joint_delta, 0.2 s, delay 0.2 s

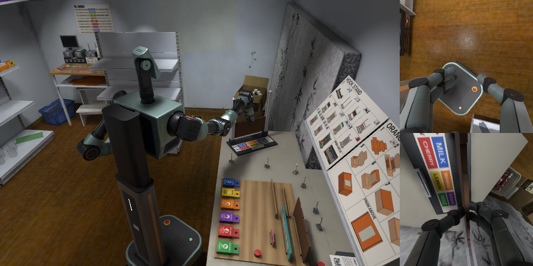R joints 59 -5 49 -6 -88 -56, 747 -200 962, 33 -4 -94, 49 86 13, 0, tips 0 -9 145, 12 7 146, -12 8 146. L joints -55 10 133 0 -98 -142, 53 293 741, -34 14 -93, 82 52 -22, 39, tips 0 29 146, 12 -28 146, -12 -28 147. Torso joints 712. Base. Camera -654 -901 1878, 64 53 -55, 62 -78 -3

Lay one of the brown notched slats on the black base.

R495501493500512501500t500528483i500476486m500476487 L501500499500500500501t500500500i500500500m500500500 B500500500
